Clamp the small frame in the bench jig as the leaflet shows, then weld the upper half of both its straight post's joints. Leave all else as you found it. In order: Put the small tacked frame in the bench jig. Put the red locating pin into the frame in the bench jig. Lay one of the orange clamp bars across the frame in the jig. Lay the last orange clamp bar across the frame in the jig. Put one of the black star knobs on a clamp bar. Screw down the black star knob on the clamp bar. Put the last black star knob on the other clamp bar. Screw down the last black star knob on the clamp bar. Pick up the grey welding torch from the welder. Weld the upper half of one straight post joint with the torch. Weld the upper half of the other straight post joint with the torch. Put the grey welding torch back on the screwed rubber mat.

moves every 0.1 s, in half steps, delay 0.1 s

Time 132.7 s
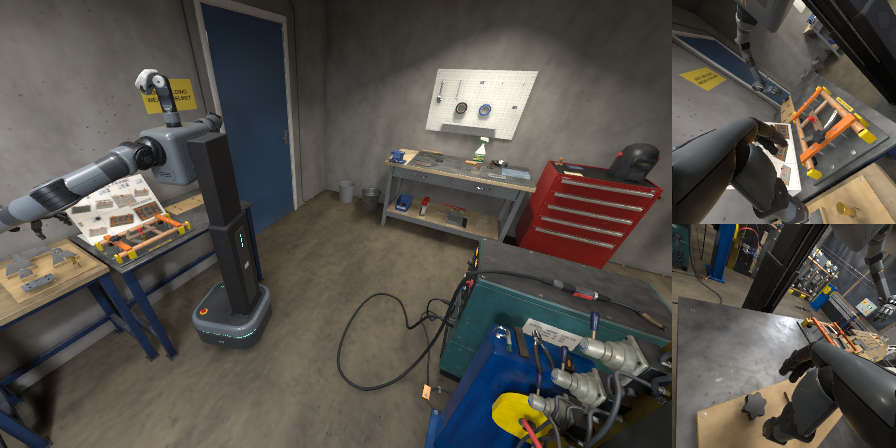C531 R258685689500600500522500402063t517507624i527587625m506587625r484588621e299573683 L194654478482594529466522409080t517501624i528405625m506405625r483405621e273591434

hold
hold
hold
R501508498
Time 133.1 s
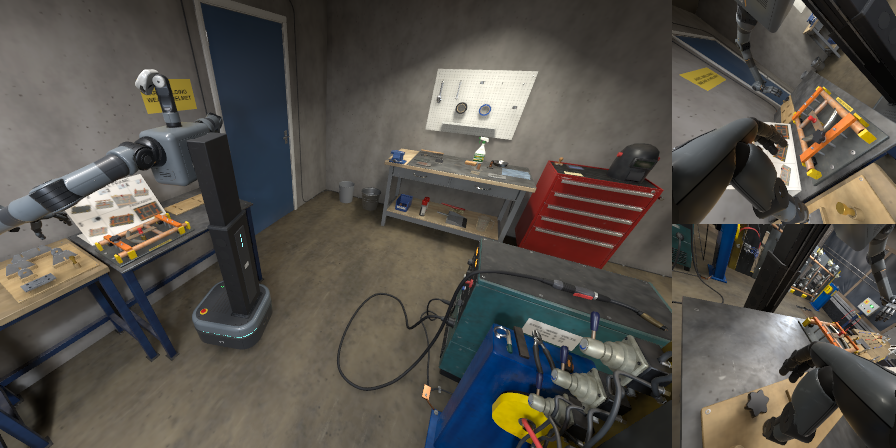C531 R258685689500600501522501402063t517507624i527587625m506587625r484588621e299573683 L194654478482594529466522409080t517501624i528405625m506405625r483405621e273591434

R503518499
R504532495
R505544493
R505552493
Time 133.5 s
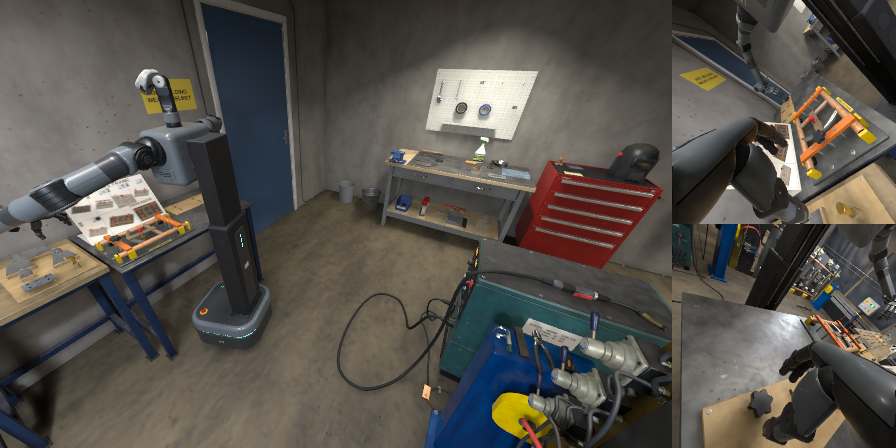C531 R259692688500600500522500402063t517507624i527587625m506587625r484588621e297577683 L194654478482594529466522409080t517501624i528405625m506405625r483405621e273591434

R505552493
R504548495500498500500
R502540496
R501530498
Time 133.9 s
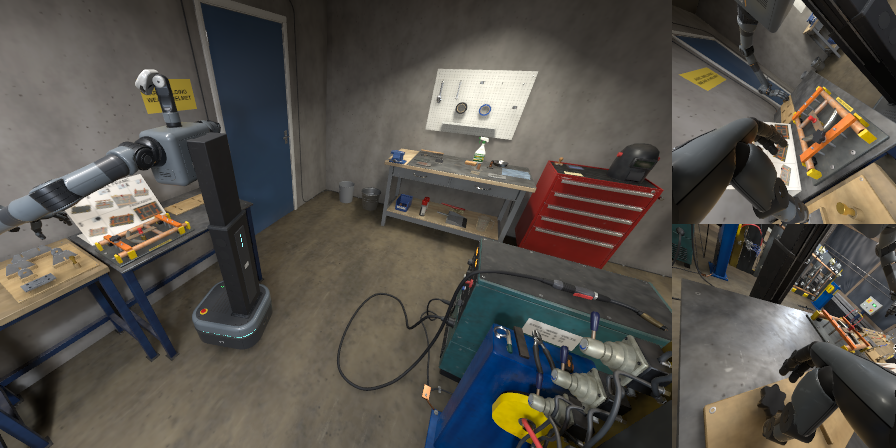C531 R259702687500600500522500403063t517507624i527587625m506587625r484588621e294586681 L194654478482594529466522409080t517501624i528405625m506405625r483405621e273591434

R500522500
R502516501
R501510498
hold
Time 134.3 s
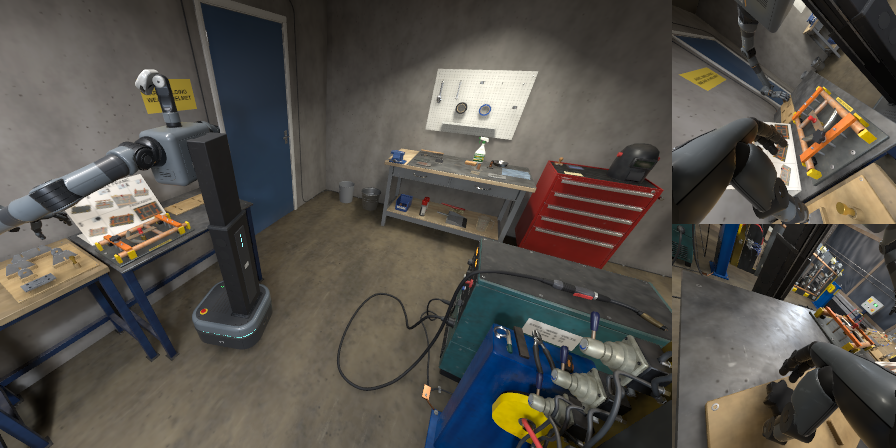C531 R259706687500600500522500403063t517507624i527587625m506587625r484588621e293589681 L194654478482594529466522409080t517501624i528405625m506405625r483405621e273591434

R500500500
Rt500503500i500499500m500497500r500497500
Rt500505500i500496500m500495500r501494500
Rt500505500m500495500
Rt500505500i500496500m500495500r500495500
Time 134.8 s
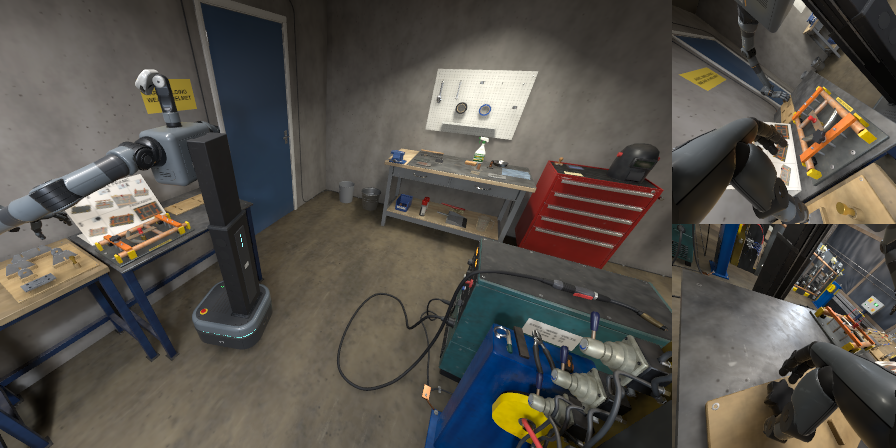C531 R259706687500600500522500403056t517511624i527583625m506582625r484583621e293589681 L194654478482594529466522409080t517501624i528405625m506405625r483405621e273591434

Rt500504500i500496500m500495500r500495500
Rt500504500i500496500m500495500r500495500
Rt500504500i500495500m500495500r500495500
Rt500504500i500495500m500495500r500495500
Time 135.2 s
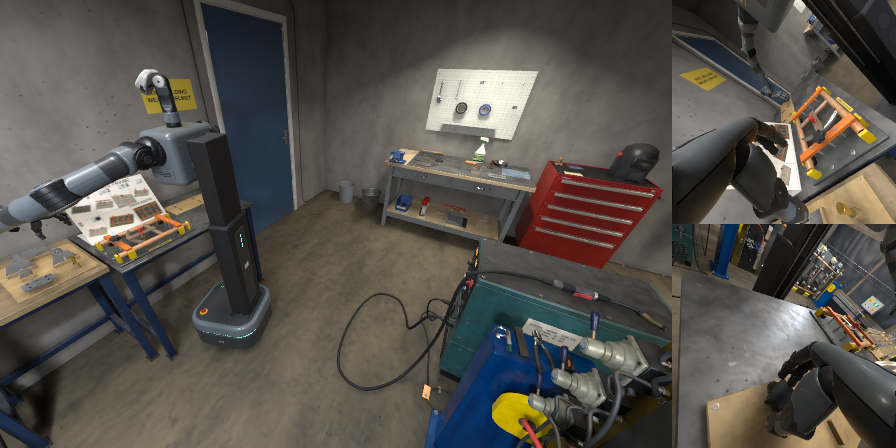C531 R259706687500600500522500403045t517515624i526579625m506576625r485577621e293589681 L194654478482594529466522409080t517501624i528405625m506405625r483405621e273591434

Rt500504500i499494500m500495500r500495500
Rt500504500i499494500m500495500r500496500
Rt500499500i500498500m500499500r500495500
Rt501516497i499492498m500496498r500495500
